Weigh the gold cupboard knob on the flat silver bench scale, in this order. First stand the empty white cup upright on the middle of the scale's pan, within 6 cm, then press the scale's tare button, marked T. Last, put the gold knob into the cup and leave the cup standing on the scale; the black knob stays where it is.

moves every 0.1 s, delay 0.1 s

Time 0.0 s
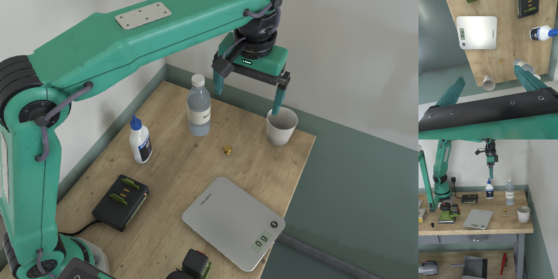C553 R518623367500600500410500545110

hold
R503504504
R508510509
R515520518
R522530527500500499493
R528537535501500499500
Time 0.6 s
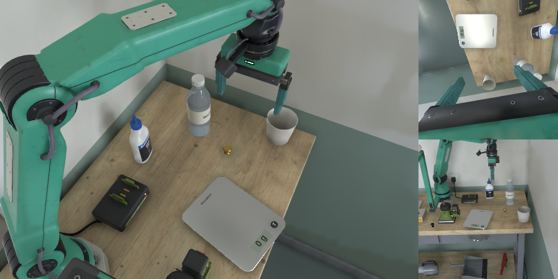C553 R520625369500600500410500545110

R531542539
R533544541501500499500
R534546541501500499500
R534547542501500498500
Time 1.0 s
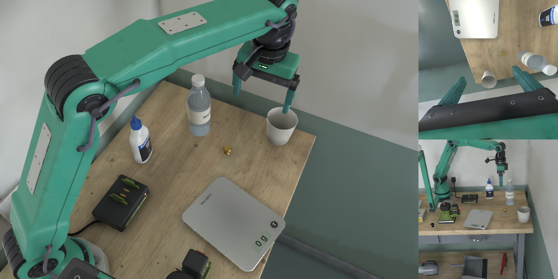C553 R531639382501600501410500545103

R533547542
R533548541502500498500
R532549540
R531551538
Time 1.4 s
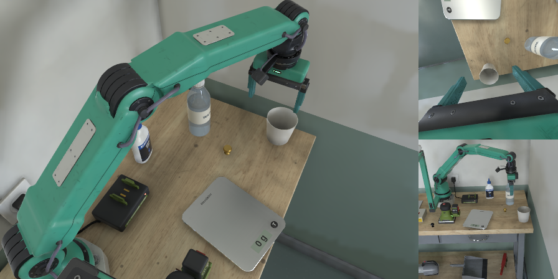C553 R541654395502600502410501545103

R529552536501500499500
R525550531
R519546524501500499500
R513537515501500499500
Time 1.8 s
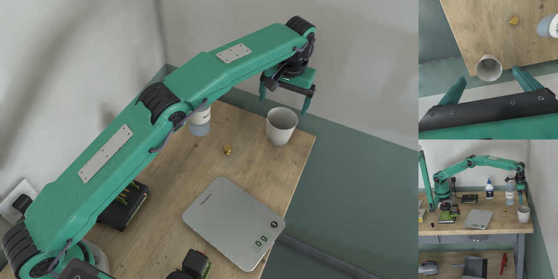C553 R549668405503600502411501545103

R507527508
R504516504
hold
hold
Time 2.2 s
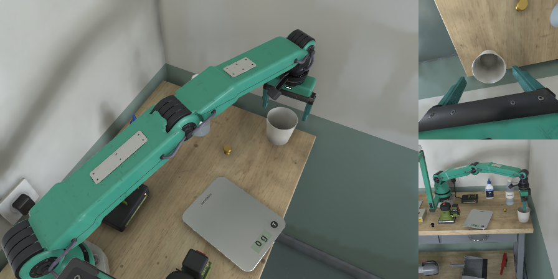C553 R552678409503600503411502545103

hold
R500502500
R500510500
R499520500499500501500
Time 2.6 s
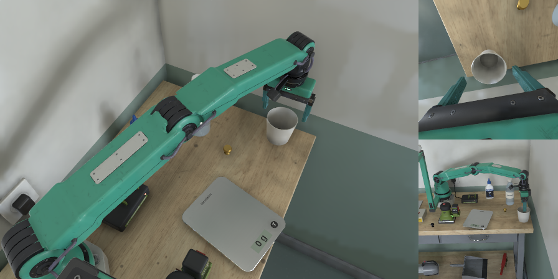C553 R552679409504600503411502545103

R499532500498500502500
R499538501497500503500
R499536501498500503500
R499528501
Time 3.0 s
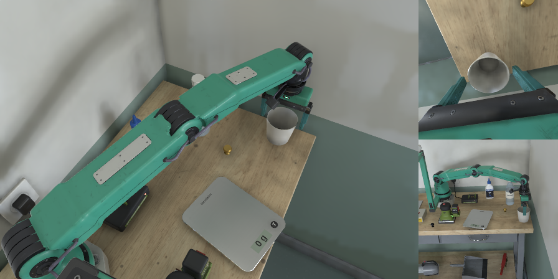C553 R552689409501600501411500545103

R500518500499500501500
R500509500
hold
R500501500500500500479
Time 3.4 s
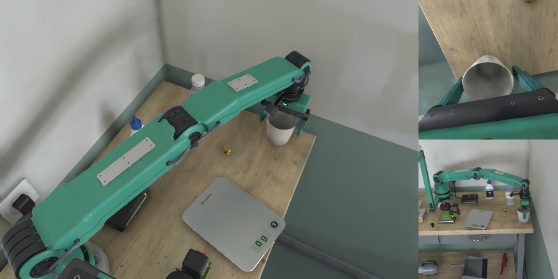C553 R552694409500600500411500545103

hold
hold
hold
hold
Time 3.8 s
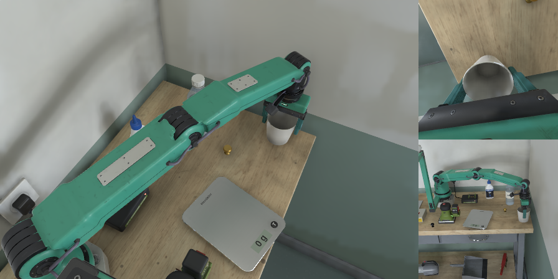C553 R552694409500600500411500545085

R500500500500500500495
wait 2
R500490500
R499480498
R496472493
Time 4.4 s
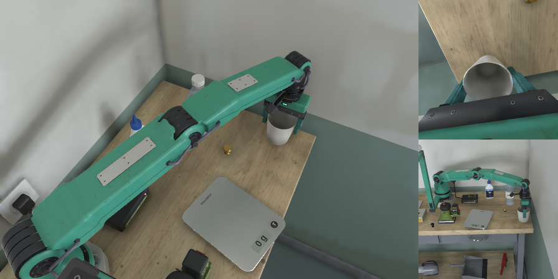C553 R552692409500600500411500545084

R492471485
R488472479
R484476473
R480480467
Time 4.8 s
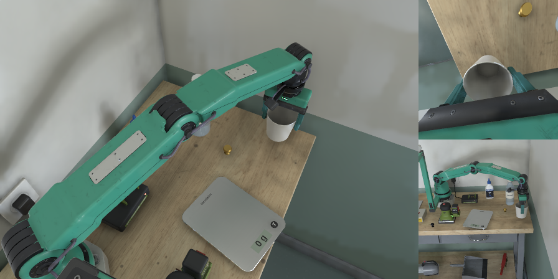C553 R550684405500600500411500545084

R476483463
R472485456
R469486450
R466489443
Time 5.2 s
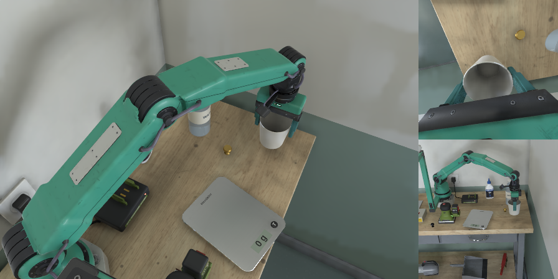C553 R541678391501600500411500545084

R464491440
R462493439
R462495438
R461497438
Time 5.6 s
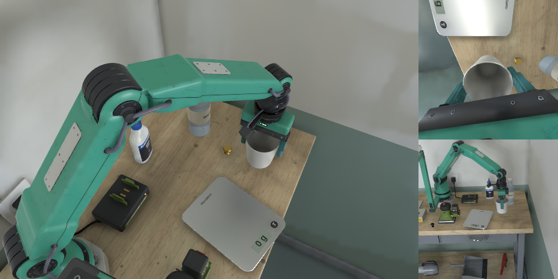C553 R530675373501600500411500545084

R462499438
R462504438
R463509440
R468516448
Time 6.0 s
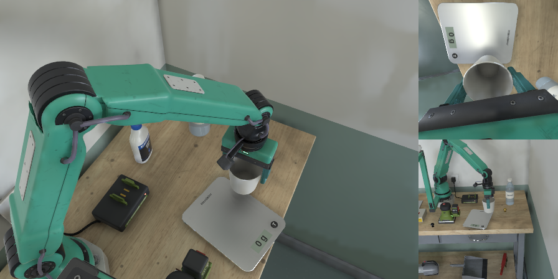C553 R519676353501600500411500545084

R475522459
R483523474
R491519486
R496512494
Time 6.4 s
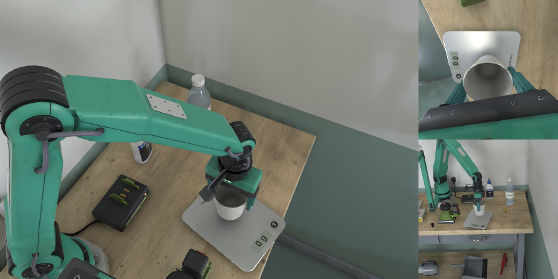C553 R512683343500600500411500545084

hold
hold
R500501500
hold
hold
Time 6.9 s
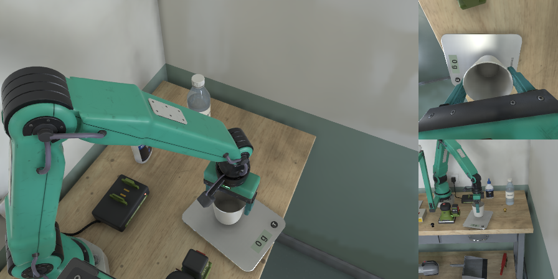C553 R512684342500600500411500545084

R500506500
R500512500
R500516500
R500515500
R500510500
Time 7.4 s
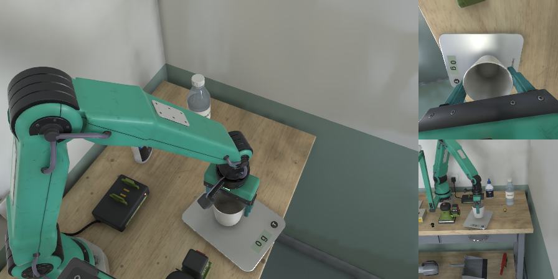C553 R512687342500600500411500545084

R500505500500500500516
hold
hold
hold
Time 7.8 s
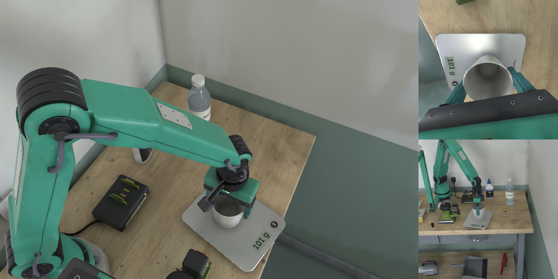C553 R512689342500600500411500545099

hold
hold
R500488500
R500475500
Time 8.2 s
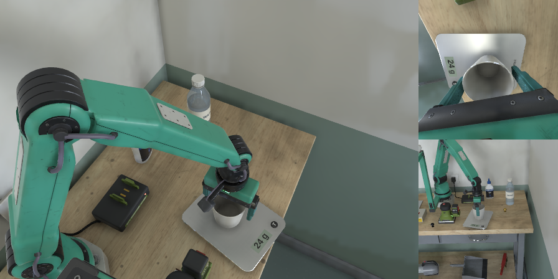C553 R512689342500600500411500545100

R503464499
R508461498500499500460
R522468495500499500460
R536479492500498500460
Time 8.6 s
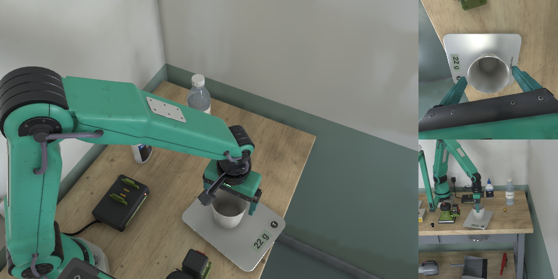C553 R513681342500600500410500544100

R550494489500498500460
R558507488500498500460
R557523488500498500460
R551535489500498500469
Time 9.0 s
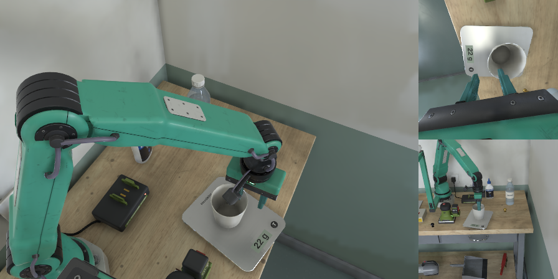C553 R528677339500600500409500542020

R537543492500498500500
R525544494
R512536497
R506525499500499499500
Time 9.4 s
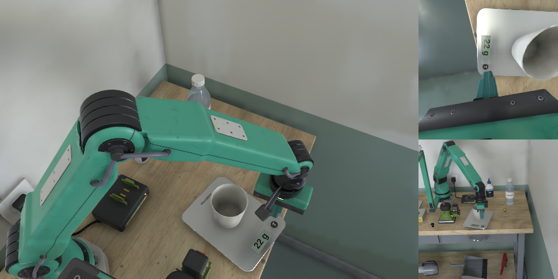C553 R540689336499600500409499541000

R502514500
hold
hold
hold
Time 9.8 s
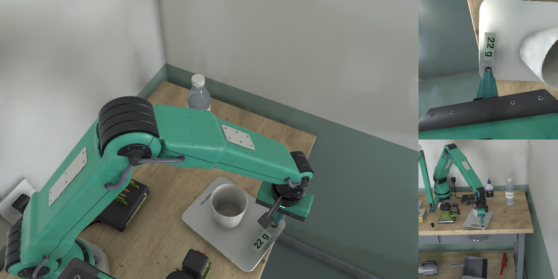C553 R541694336500600500408500540000

hold
R500507500
R500513500
R500518500
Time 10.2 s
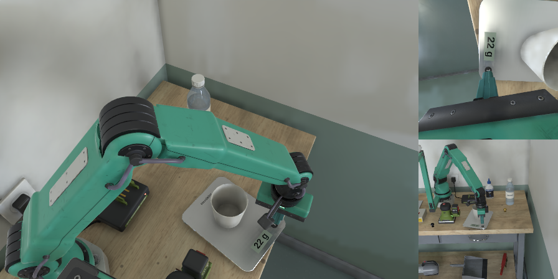C553 R541695336500600500408500540000

R500518500
R500516500
R500513500
R500509500
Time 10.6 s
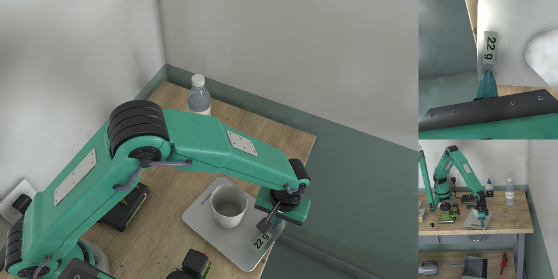C553 R541701336500600500408500540000

hold
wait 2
R499491502
R497479506500500500540
R491468520500500500540
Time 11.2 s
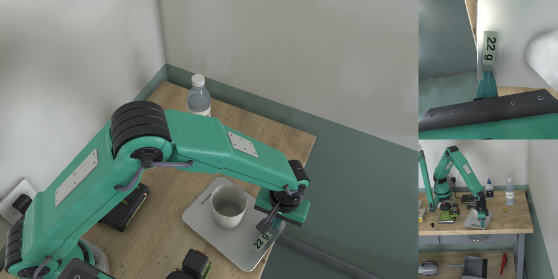C553 R540699337500600500408500540006

R484464535500500500540
R476468551500500500522
R471475559
R469482565
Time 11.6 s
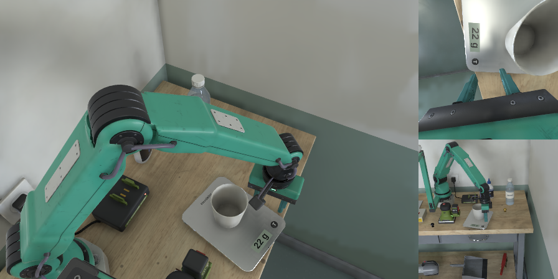C553 R534689350500600500408500540049

R468487567
R468492568
R468495568
R468500568
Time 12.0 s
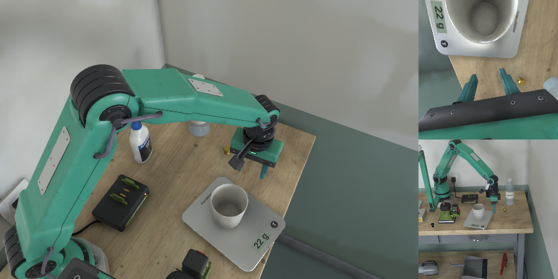C553 R524686371500600500408500540049

R468505567
R472514559
R477521548
R485523531
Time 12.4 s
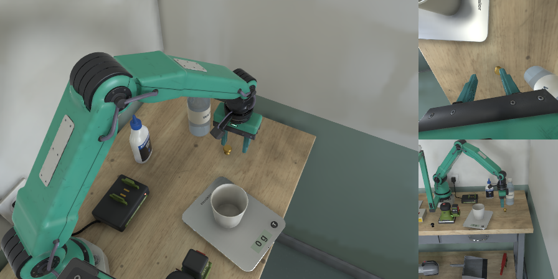C553 R515689390500600500408500540049

R492520517
hold
R499507502
hold
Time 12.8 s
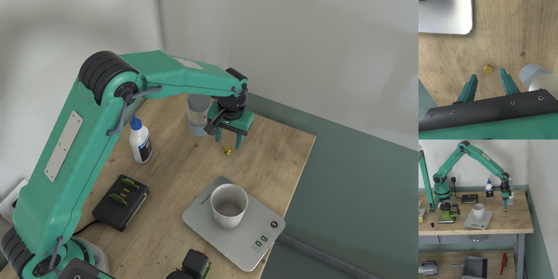C553 R513694394500600500408500540049

hold
R500500500
hold
R500501500
R500507500
R500515500
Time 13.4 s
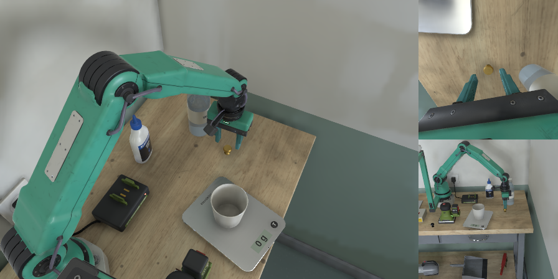C553 R513694394500600500408500540049

R500521500
R499523500
R499520501
R500516501
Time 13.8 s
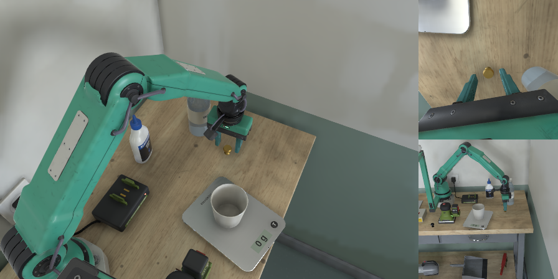C553 R513700394500600500408500540049

R500510500
R500505500
hold
R500501500500500500460
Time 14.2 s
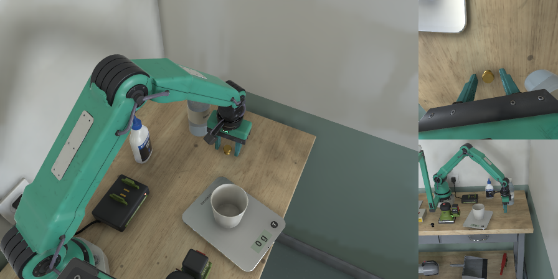C553 R513703394500600500408500540049

R500500500500500500460
R500500500500500500460
R500500500500500500474
hold
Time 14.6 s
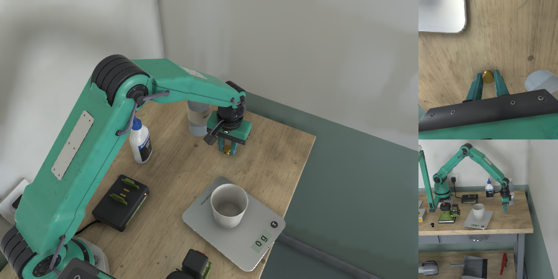C553 R513704394500600500408500540023

hold
R500490499
R500478496
R500465486
R500456474
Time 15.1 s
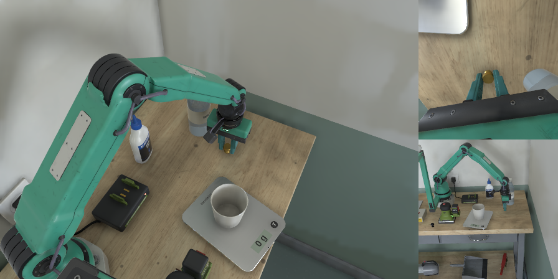C553 R513698393500600500408500540023

R499454460
R499455450
R498459443
R498462439
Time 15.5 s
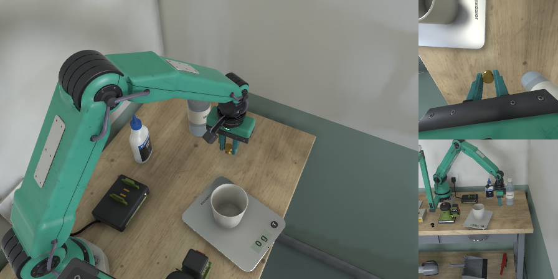C553 R513684379500600500408500540023

R498464437
R498466436
R498470435
R498475436
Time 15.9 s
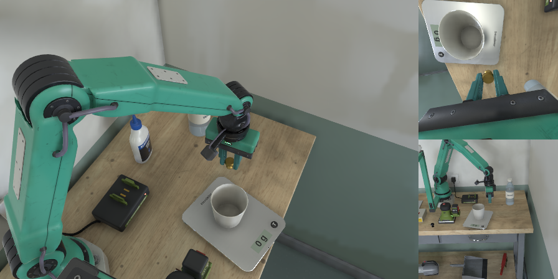C553 R513674360500600500408500540023

R498487444
R499498455
R499507470
R500510483
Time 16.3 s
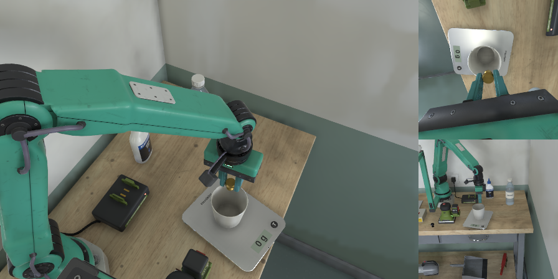C553 R512671344500600500408500540023

R500508493
hold
hold
hold
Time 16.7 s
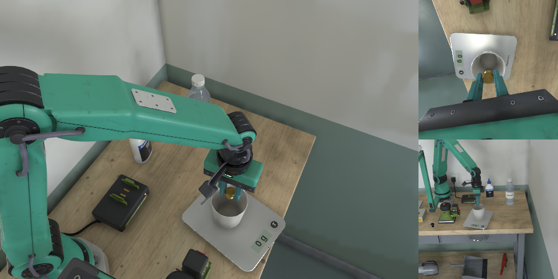C553 R512673342500600500408500540023

hold
R500508500
R500518500
R500531500
R500540499
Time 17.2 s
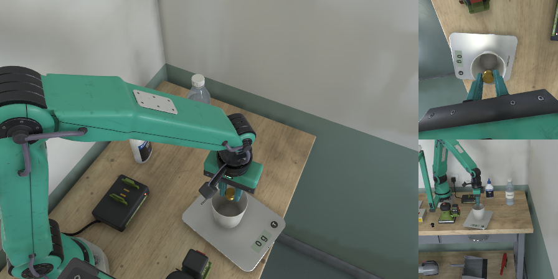C553 R512676342500600500408500540023

R500545499
R499546499
R499539500
R499531500
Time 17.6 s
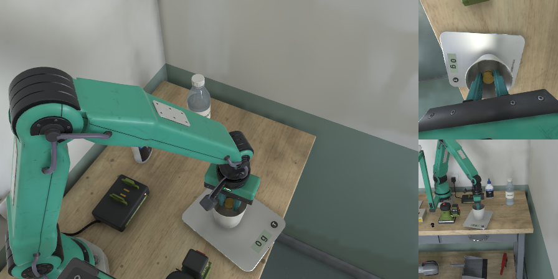C553 R512690342500600500408500540023

R500523500
R500517500
hold
R500505500
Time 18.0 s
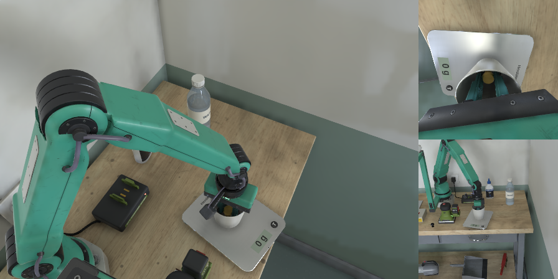C553 R512697342500600500408500540023

hold
hold
hold
R500500500500500500510
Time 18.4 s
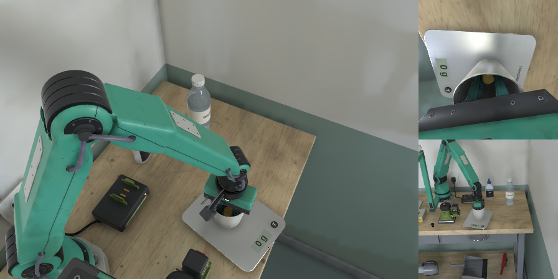C553 R512698342500600500408500540023

hold
hold
hold
R500498500
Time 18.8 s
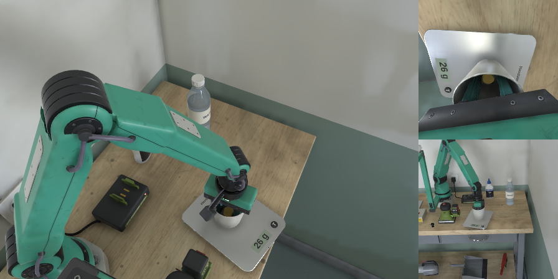C553 R512698342500600500408500540033

R500488500
R500474500
R500456500
R500442500
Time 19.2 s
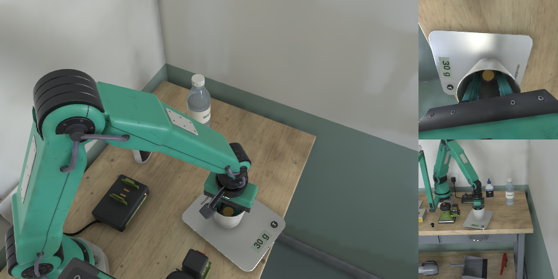C553 R512692342500600500408500540033

R499432500
R497428499500500500540
R491429496500500500540
R485432493500500501540
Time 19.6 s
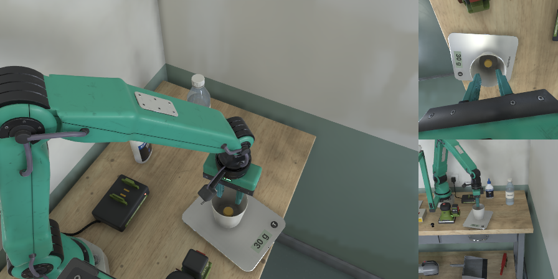C553 R511670342501600500408500540048

R482443492500500501540
R482455492500500501540
R487472494
R492485497
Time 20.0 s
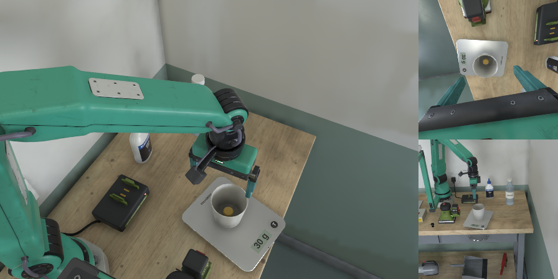C553 R506655339500600500408500540110

hold
R499498500500500500500
hold
R500500500
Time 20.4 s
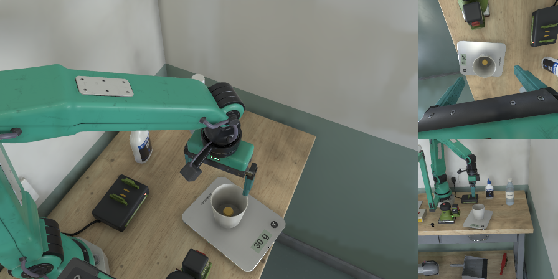C553 R505653339500600500408500540110

hold
hold
hold
hold
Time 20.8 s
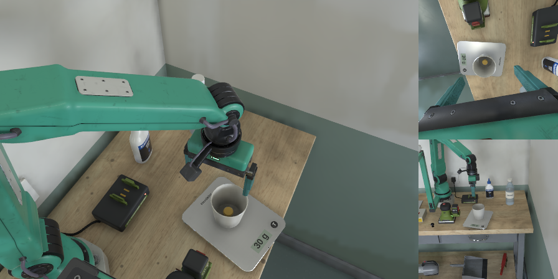C553 R505653339500600500408500540110

hold
hold
hold
hold
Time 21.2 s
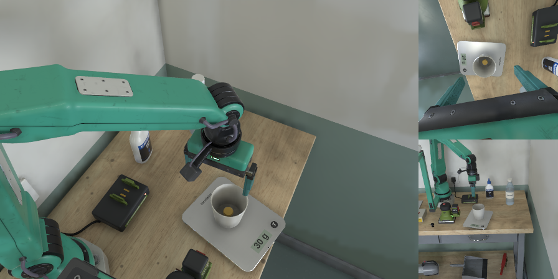C553 R505653339500600500408500540110

done
